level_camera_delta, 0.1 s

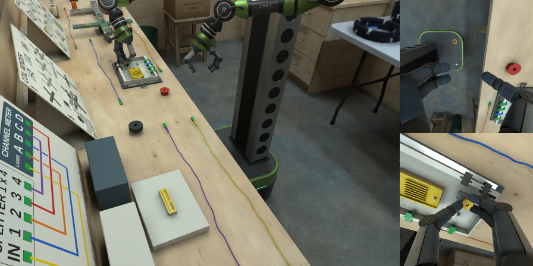R -298 613 1226, -1 100 1, -81 -1 59, 10, tips 0 -14 145, 12 12 146, -12 12 146. L 30 564 1058, 0 100 0, -95 0 -30, 52, tips 0 35 132, 12 -34 133, -12 -34 133. Base. Camera 657, 2 64 77, 100 -4 0

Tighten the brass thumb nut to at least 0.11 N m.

R499500499499568500490t500512495i500492497m500492497 L500500500 B500500500
